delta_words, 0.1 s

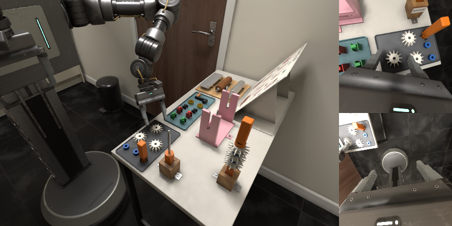R -338 226 364, 0 100 0, -56 0 -83, 110. L -60 491 561, 25 84 -49, -89 0 -45, 71. Base. Camera 562, -1 63 77, 100 1 0

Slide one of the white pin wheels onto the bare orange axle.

R near 1 L left 3 cw 1
